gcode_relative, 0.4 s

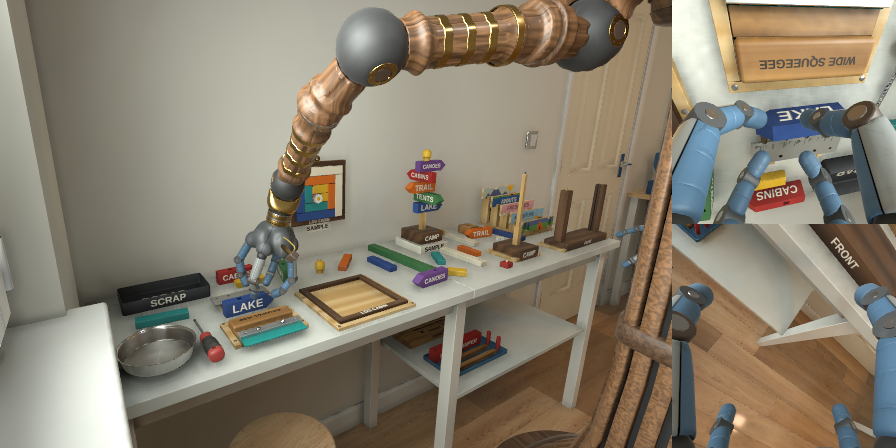R 324 -541 820, 63 9 -77, 12 -99 -1, 195, tips 0 -110 179, 109 0 179, 0 109 179, -109 0 179. L 461 799 882, 16 23 -96, -81 58 0, 57, tips 0 38 179, 39 0 178, 0 -38 179, -39 0 179. Base. Camera -489 990 1309, 89 -37 -26, -39 -92 1

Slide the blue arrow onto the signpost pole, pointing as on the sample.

T2 G91 G1 X0.9 Y2.2 Z-23.9 A0.0 B0.0 C0.0 S52.7
T2 M100 (thumb) 0.0 0.2 0.7
T2 M100 (index) -0.1 0.0 0.8
T2 M100 (middle) 0.0 -1.7 0.3
T2 M100 (ring) 0.1 0.0 0.8
